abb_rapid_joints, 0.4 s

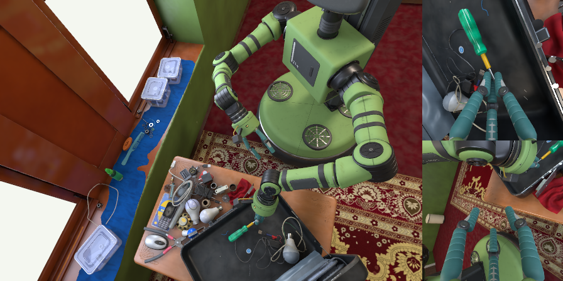R joints 75 1 -58 83 -84 69 -12, 426 219 196, -19 80 -56, 97 5 -25, 55. L joints -55 128 35 97 -98 55 48, 560 391 42, 35 24 -91, 10 -97 -22, 8. Torso joints 213. Camera 624 505 1042, -5 -44 -89, -88 44 -17
T_ROB_R: MoveAbsJ [74.6,1.1,-58.2,82.5,-84.0,68.9,-12.2], vmax, fine, tool0;
T_ROB_R: g_MoveTo 54.7;
T_ROB_L: MoveAbsJ [-54.8,128.2,34.8,97.0,-98.0,54.7,47.9], vmax, fine, tool0;
T_ROB_L: g_MoveTo 8.5;
Set_torso [213.0];

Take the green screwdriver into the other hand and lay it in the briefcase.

T_ROB_R: MoveAbsJ [74.5,1.1,-58.2,82.4,-83.9,68.9,-12.5], vmax, fine, tool0;
T_ROB_L: MoveAbsJ [-57.2,128.8,34.2,96.5,-99.9,52.3,49.8], vmax, fine, tool0;
T_ROB_L: g_MoveTo 0.1;
